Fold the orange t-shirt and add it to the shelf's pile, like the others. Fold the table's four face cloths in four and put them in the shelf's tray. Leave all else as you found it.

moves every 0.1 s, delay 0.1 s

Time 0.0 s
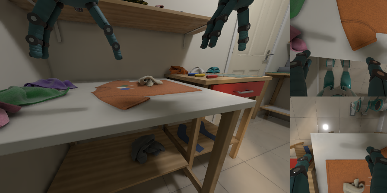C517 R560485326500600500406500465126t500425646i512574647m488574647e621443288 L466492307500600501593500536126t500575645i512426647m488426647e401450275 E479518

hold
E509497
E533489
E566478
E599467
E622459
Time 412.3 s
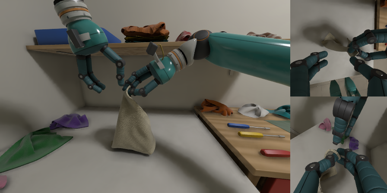C517 R487517322415553500471453583000t500494645i512504647m488502646e588505271 L475511319528594521595476482051t500535645i512467647m488466646e393470274 E503517

hold
hold
hold
hold
hold
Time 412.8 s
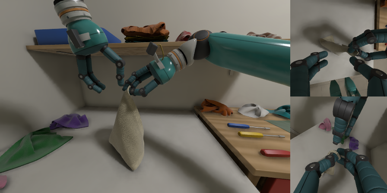C517 R487517322415553500471453583000t500494645i512504647m488502646e588505271 L475511319528594521595476482051t500535645i512467647m488466646e393470274 E503517

hold
L500499500
R501500500 L497494499499499500500
R502500500e504497500 L494488498499498499500
R504499500 L492481498498498499500
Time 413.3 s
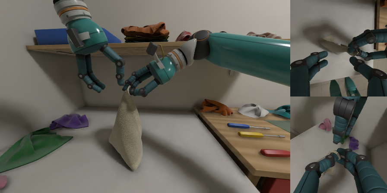C517 R487517322415553500471453583000t500494645i512504647m488502646e589505271 L474509319528594520595475483051t500535645i512467647m488467646e392469274 E503517

R504499500 L490477497497497499500
R504498500 L488476497497497498500
R505498500499501500500 L486478497497497498500
R505497500 L485483498497496499500
R504497501 L485489500496496498500
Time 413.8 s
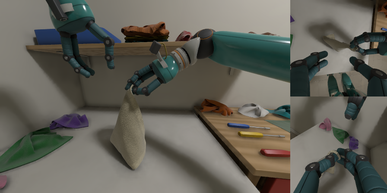C517 R490516322415553501472453584000t500494645i512504647m488502646e591504270 L467497317530594517595472489051t500535645i512467647m488467646e388464270 E503517

R504497501498502499500 L484496501494493496500
R504495501496505496500 L483501501492490494500
R503493501495506495500 L482503502492489493500
R503492500495505495500 L481505502492490493500
R504493500494505495500 L480507503492490493500
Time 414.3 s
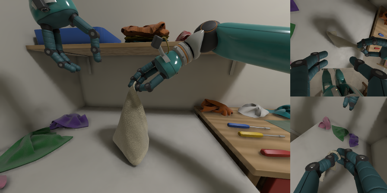C517 R492514323418557503475460588000t500494645i512504647m488501646e592499271 L458496318537592511592463509051t500535645i512467647m488467646e382465265 E503517

R504491501494505495500 L479507503492489493500
R504490501495505495500 L479508503491489492500
R503489501495506495500 L480510503492489492500
R503489501494506495500 L480511503492489493500
R503489501494505495500 L480511503492489493500
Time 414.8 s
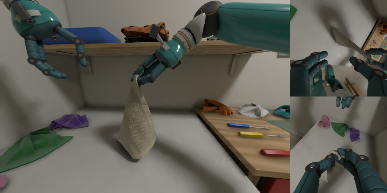C517 R494509323425566504481472594000t500494645i512504647m488501646e592492274 L447501319548588505582453533051t500535645i512467647m488467646e375468258 E503517

R502489500495505495500 L480512503492489493500
R502489500495505495500 L482512503491490493500
R502488500495505495500 L484512503491490493500
R501489501495505495500 L485512503492489493500
R500490500495505495500t500531478 L487512502492489493500
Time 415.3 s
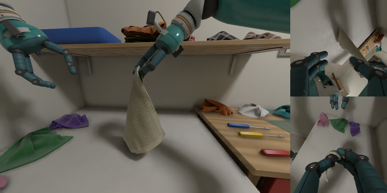C517 R495503323432573504488483598000t500494645i512504647m488501646e590484276 L438507321559581502566450557051t500535645i512467647m488467646e372472252 E503517

R499490500495505495500 L488512502491490493500
R499489500496504495500 L489512502490491494500
R500490500497503494500 L491513502489491495500
R500491500498503494500 L492513502488492495500
R499491500498503495500 L491514502488492495500
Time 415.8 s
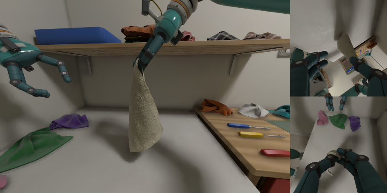C517 R495498323440580504494491599000t500494645i512504647m488501646e586476279 L432514322568573499548456576051t500535645i512467647m488467646e371476251 E503517

R498490500498503495500 L492514502489492494500e501506502
R498490500498503495500 L492514502489491494500
R499490500498502494500 L492515502488491495500
R498490500498502494500 L493516502488492495500
R498490500499503495500 L494517502489492495500
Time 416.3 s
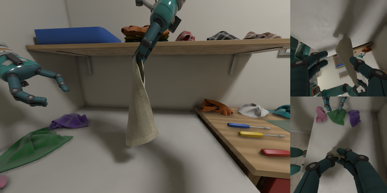C517 R494491328449586503498495600000t500494645i512503647m488500646e580467285 L427520327576565495530471591051t500535645i512467647m488467646e371478256 E503517

R498491500499503495500 L494517502489492494500
R497490500498503495500 L495517502488492494500
R497491500498503495500 L496517501488492495500
R497491500498502495500 L497516502489492495500
R497491500498502495500 L497516501490493496500
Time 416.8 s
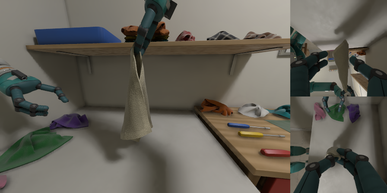C517 R493486328458591503503498600000t500494645i512503647m488500646e574460286 L424529328583555494514490599051t500535645i512467647m488467646e373485258 E503517

R497493500499502496500 L498513501493494497500
R498495500499501497500 L499509501495496497500
L500504500497498498500
hold
L500500500
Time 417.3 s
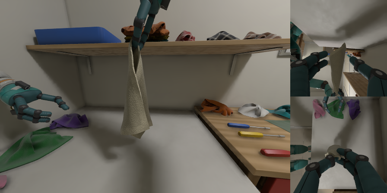C517 R492483328463593502505500600000t500495645i512503647m488500646e571457286 L424534328587550495505501600051t500535645i512467647m488467646e374488258 E503517

hold
hold
hold
hold
hold
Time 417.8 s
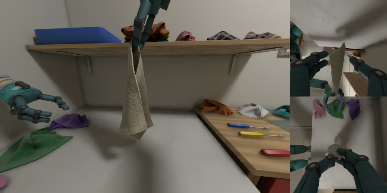C517 R492483328463593502505500600000t500495645i512503647m488500646e571457286 L424534328587550495506500600051t500535645i512467647m488467646e374488258 E503517

hold
hold
hold
hold
hold
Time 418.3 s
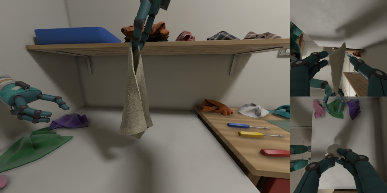C517 R492483328463593502505500600000t500495645i512503647m488500646e571457286 L424534328587550495506500600051t500535645i512467647m488467646e374488258 E503517

hold
hold
hold
hold
hold
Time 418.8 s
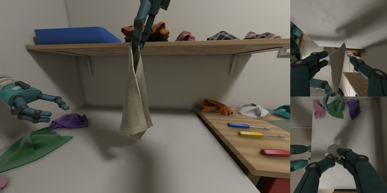C517 R492483328463593502505500600000t500495645i512503647m488500646e571457286 L424534328587550495506500600051t500535645i512467647m488467646e374488258 E503517

hold
hold
hold
hold
hold
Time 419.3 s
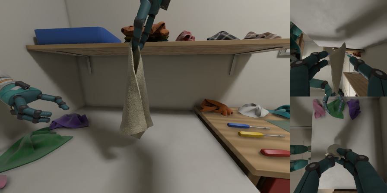C517 R492483328463593502505500600000t500495645i512503647m488500646e571457286 L424534328587550495506500600051t500535645i512467647m488467646e374488258 E503517

hold
hold
hold
hold
hold
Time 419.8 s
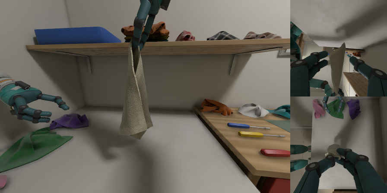C517 R492483328463593502505500600000t500495645i512503647m488500646e571457286 L424534328587550495506500600051t500535645i512467647m488467646e374488258 E503517

hold
hold
hold
hold
hold
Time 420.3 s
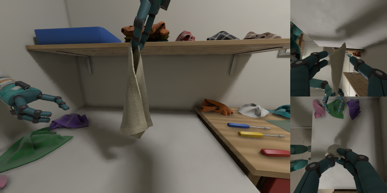C517 R492483328463593502505500600000t500495645i512503647m488500646e571457286 L424534328587550495506500600051t500535645i512467647m488467646e374488258 E503517

hold
hold
hold
R499500500501498500500
R499500500503494500500e500497499
R499500500504491499500
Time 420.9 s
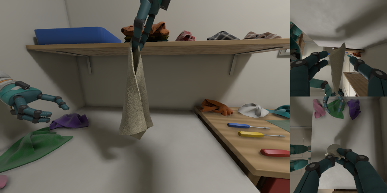C517 R492483328462593502502499600000t500495645i512503647m488500646e571457286 L424534328587550495506500600051t500535645i512467647m488467646e374488258 E503517

R499499501505488499500
R498501501505486500500
R498500500506485500500
R499499500506485499500
R499500500506485499500
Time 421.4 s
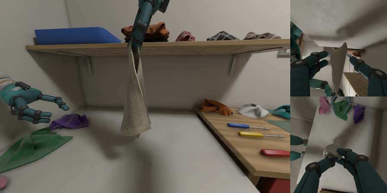C517 R492486324462593502478489597000t500495645i512503647m488500646e570459282 L424536324587550495506500600051t500535645i512467647m488467646e375491254 E503517

R498500500506485500500
R498500500506485500500
R498500500506485499500
R498500500506485499500
R498499500506485500500
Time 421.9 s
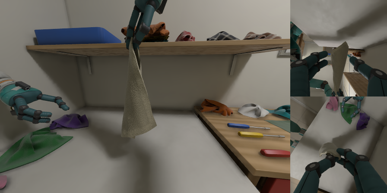C517 R491486324463593502452479585000t500495645i512503647m488500646e569460282 L424536324587550495506500600051t500535645i512467647m488467646e375491254 E503517

R499500500506485500500
R499500500506485499500
R498500500506485499500
R498500500506485500500
R498500500506485500500
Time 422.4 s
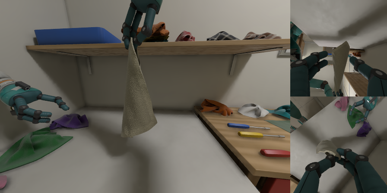C517 R490485324462593502430470565000t500495644i512503647m488500646e568460282 L424536324587550495506500600051t500535645i512467647m488467646e375491254 E503517

R498500500506485499500
R498499500506485499500
R498500500506484500500e500497500
R499500500506484500500
R499500500506485499500
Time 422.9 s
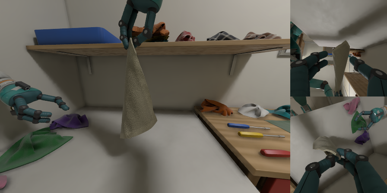C517 R489486324462593502415464538000t500495644i512503647m488500646e568460282 L424536324587550495506500600051t500535645i512467647m488467646e375491254 E503517

R498499500507485499500
R498500500506485500500
R498500500506485500500
R499501500506485499500
R498500500506485499500
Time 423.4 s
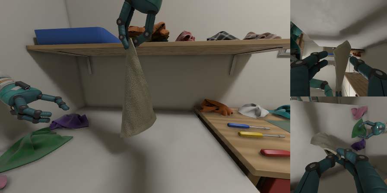C517 R488485324462593502408462508000t500495644i512503647m488500646e567460283 L424536324587550495506500600051t500535645i512467647m488467646e375491254 E503517

R498500500506485500500
R498500500506485500500t500530479
R499500500506485499500
R499499500506485499500
R498499500506485500500
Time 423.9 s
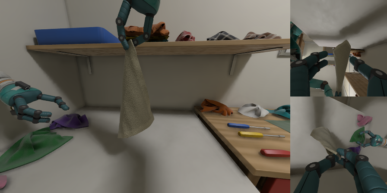C517 R487485324463593502410464477000t500495644i512503647m488500646e565461283 L424536324587550495506500600051t500535645i512467647m488467646e375491254 E503517

R498500501506485500500
R499501501506485500500
R498500500506485499500
R498500499506485499500
R498499499506485500500
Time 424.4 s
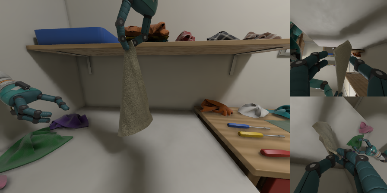C517 R486485324462593502420469448000t500496644i512503647m488500646e564461283 L424536324587550495506500600051t500535645i512467647m488467646e375491254 E503517

R499500500506485500500
R499500501506487499500
R499500500504490499500
R499500500503493500500
R500500500502496500500
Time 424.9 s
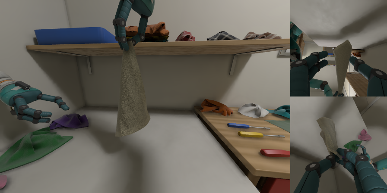C517 R485485324462593502435475428000t500496644i512503647m488501646e563461283 L424536324587550495506500600051t500535645i512467647m488467646e375491254 E503517

hold
hold
R500500500
hold
hold
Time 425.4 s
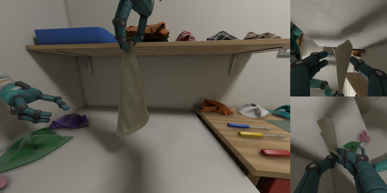C517 R485485324462593502436476427000t500496644i512503647m488501646e564461283 L424536324587550495506500600051t500535645i512467647m488467646e375491254 E503517

hold
hold
hold
hold
hold
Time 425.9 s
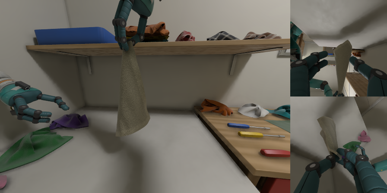C517 R485485324462593502436476427000t500496644i512503647m488501646e564461283 L424536324587550495506500600051t500535645i512467647m488467646e375491254 E503517

Rt500529480
hold
hold
R500500500499503500500
R500500501497507500500
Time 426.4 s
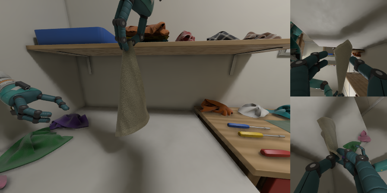C517 R485485324462593502436476427000t500496644i512503647m488501646e564461283 L424536324587550495506500600051t500535645i512467647m488467646e375491254 E503517

R500500501496510500500e501496500
R499500501496513500500
R500500501496515501500
R499499501495516501500
R499500501495517500500
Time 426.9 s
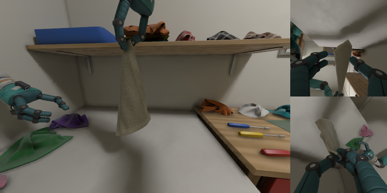C517 R484483329463593504421471446000t500496644i512504647m488501646e563458287 L424533328587550495506500600051t500535645i512467647m488467646e374488258 E503517

R499500501495517500500
R499500501495517501500
R500500501495517501500
R500500501495517500500
R500499501495517500500
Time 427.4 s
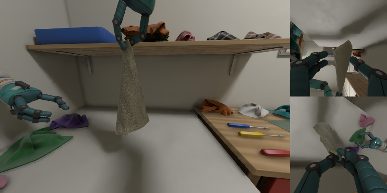C517 R484483329464593507409466477000t500497644i512503647m488501646e563458287 L424534328587550495506500600051t500535645i512467647m488467646e374488258 E503517

R499499501495517500500
R499500501495517500500
R499500501495517500500
R500500501495517501500e499495499
R500500501495517501500
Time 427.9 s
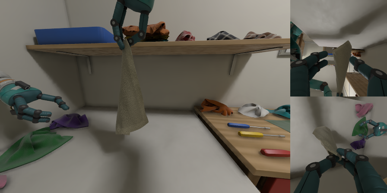C517 R484483330467594509406466510000t500497643i512503647m488501646e562456287 L424534328587550495506500600051t500535645i512467647m488467646e374488258 E503517

R500499501495517501500
R499501501494517500500
R499500501495516500500
R499500501495516500500
R499499501495517501500
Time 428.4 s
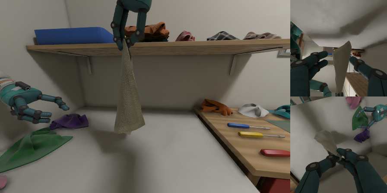C517 R484486326469595510415468542000t500497643i512503647m488501646e561457283 L424536324587550495506500600051t500535645i512467647m488467646e375491254 E503517

R499499501496518501500
R499500500497517501500
R499500500497517501500
R500500501497517501500
R500500501497517501500
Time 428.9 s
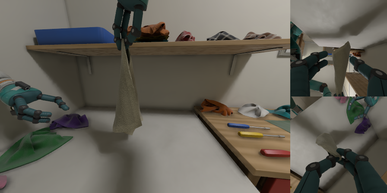C517 R484485327471595512434471570000t500497643i512503647m488501646e560457282 L424536324587550495506500600051t500535645i512467647m488467646e375491254 E503517

R499500500497518501500
R499500500497518501500e499495499
R499500500497517501500
R500499500497517501500
R499500500497517501500
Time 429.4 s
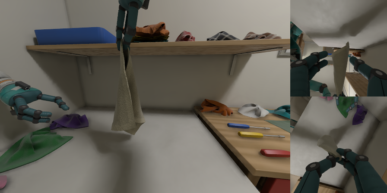C517 R484485327475595516461475589000t500497643i512503647m488501646e559455282 L424536324587550495506500600051t500535645i512467647m488467646e375491254 E503517

R499500501497518501500
R499500501497518501500
R500500501497517502500
R500500500497517502500
R500500500497517501500
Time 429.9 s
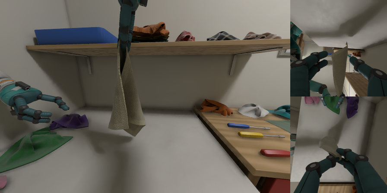C517 R483486327478596518493480598000t500497643i512503647m488501647e558454282 L424536324587550495506500600051t500535645i512467647m488467646e375491254 E503517

R499499501497517501500
R498499501497518501500
R499500500497518501500
R499500500497517501500e496495499
R499500501497517501500
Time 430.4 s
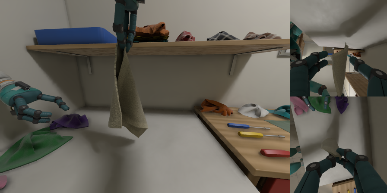C517 R483486328483597519525486596000t500497643i512503647m488500646e555453282 L424536324587550495506500600051t500535645i512467647m488467646e375491254 E503517

R499500501498518501500
R499499501499518502500
R499499500499517502500
R498500500498517501500
R498500500498517501500
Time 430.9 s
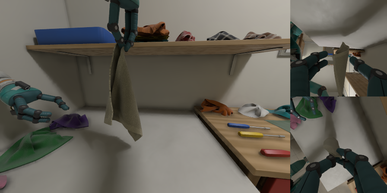C517 R483485328487597520555490583000t500497643i512503647m488500646e552452281 L424536324587550495506500600051t500535645i512467647m488467646e375490254 E503517

R499500501499518501500
R499500501499518501500
R499500501499517501500
R499500501499517502500
R499500500499518502500
